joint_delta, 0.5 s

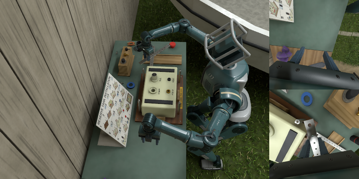R joints 97 44 -91 79 -86 95 -11, 543 -274 189, 0 0 -100, 71 -70 0, 27. L joints 122 68 -105 80 -81 107 -84, 450 469 292, 0 0 -100, -99 10 0, 64. Torso joints 306. Base. Camera 354 1143 1593, 14 -61 -78, -99 -12 -8

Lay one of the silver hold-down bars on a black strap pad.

R515467508549516515799474 L500500500500500500500500 B500500500
